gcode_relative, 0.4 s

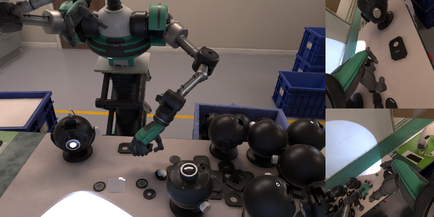R 457 1 410, 50 66 -56, 70 -68 -18, 96, tips 15 -12 123, 21 106 124, 4 106 125, -13 107 122, -28 104 102. L 620 203 29, 14 9 -99, -39 92 3, 30, tips 16 -16 107, 16 -78 107, 6 -44 74, -10 -41 66, -21 -39 60. Camera 1274 287 652, -84 -4 -54, -6 100 1

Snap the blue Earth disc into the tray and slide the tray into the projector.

T2 G91 G1 X56.5 Y46.5 Z6.7 A2.1 B-7.2 C13.3 S29.9
